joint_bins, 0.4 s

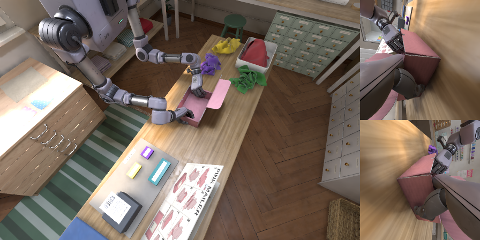R joints 1 -4 103 38 -70 -105, 503 -139 827, 62 3 -78, 2 100 5, 19, tips 15 34 123, 23 70 125, 5 66 125, -12 63 121, -31 63 110. L joints 7 -11 95 33 -73 -112, 525 83 819, 62 -8 -78, 11 99 -1, 4, tips 13 -38 123, 21 -57 123, 5 -57 125, -12 -57 121, -30 -57 109. Torso joints 498. Base. Camera 643 -594 1669, -19 46 -87, 94 35 -2

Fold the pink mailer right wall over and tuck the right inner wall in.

126 145 124 170 140 131 0 128 127 128 128 127 127 128 127 128 128 127 128 128 128 128 128 128 128 128 128 128 0 128 128 128 128 128 128 128 128 128 128 128 128 128 128 128 128 128 128 128
